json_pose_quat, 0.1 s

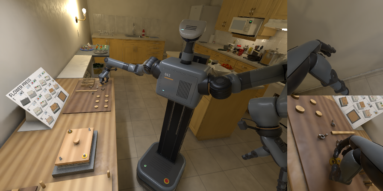R 30 -780 894, 0 -1 -100, 100 -10 0, 8, tips 17 28 108, 25 61 109, 6 44 66, -13 41 59. L 379 442 1117, -1 0 -100, -50 -87 1, 96, tips 17 13 122, 29 -106 123, 6 -107 125, -18 -107 121. Camera 839 223 1548, -72 -45 -53, -57 82 8
{"right": {"position": [0.030, -0.780, 0.894], "rotation": [0.001, 0.741, 0.671, -0.003], "gripper": 0.008, "thumb": [0.017, 0.028, 0.108], "index": [0.025, 0.061, 0.109], "middle": [0.006, 0.044, 0.066], "ring": [-0.013, 0.041, 0.059]}, "left": {"position": [0.379, 0.442, 1.117], "rotation": [0.002, 0.966, -0.260, -0.004], "gripper": 0.096, "thumb": [0.017, 0.013, 0.122], "index": [0.029, -0.106, 0.123], "middle": [0.006, -0.107, 0.125], "ring": [-0.018, -0.107, 0.121]}}

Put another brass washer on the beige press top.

{"right": {"position": [0.080, -0.750, 0.906], "rotation": [0.002, 0.723, 0.690, -0.002], "gripper": 0.000, "thumb": [0.018, 0.031, 0.106], "index": [0.025, 0.057, 0.108], "ring": [-0.013, 0.041, 0.058]}, "left": {"position": [0.379, 0.443, 1.116], "rotation": [0.003, 0.966, -0.260, -0.004]}}
